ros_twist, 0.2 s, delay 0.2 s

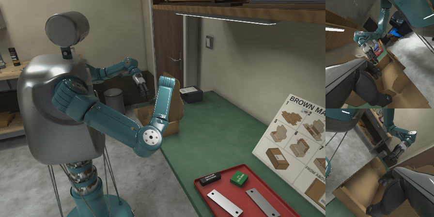R 450 -67 970, 17 2 -99, -6 100 1, 70, tips 15 4 124, 21 89 125, 4 89 125. L 413 168 980, 12 -24 -96, -13 96 -26, 58, tips 15 -11 124, 21 -84 125, 4 -84 125. Base. Camera 143 -991 1496, 28 84 -46, 94 -34 -5

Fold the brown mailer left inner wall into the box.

right_twist: {linear: {x: -0.001, y: 0.050, z: -0.200}, angular: {x: 0.01, y: 0.13, z: -0.04}}
right_gripper: {position: 0.070}
right_thumb: {thumb_x: 0.000, thumb_y: 0.000, thumb_z: 0.000}
right_index: {index_x: 0.000, index_y: 0.000, index_z: 0.000}
right_middle: {middle_x: 0.000, middle_y: 0.000, middle_z: 0.000}
left_twist: {linear: {x: -0.079, y: 0.175, z: -0.168}, angular: {x: -0.72, y: -0.08, z: 0.11}}
left_gripper: {position: 0.060}
left_thumb: {thumb_x: 0.000, thumb_y: 0.000, thumb_z: 0.000}
left_index: {index_x: 0.000, index_y: 0.000, index_z: 0.000}
left_middle: {middle_x: 0.000, middle_y: 0.000, middle_z: 0.000}
cmd_vel: {linear: {x: 0.000, y: 0.000}, angular: {z: 0.00}}
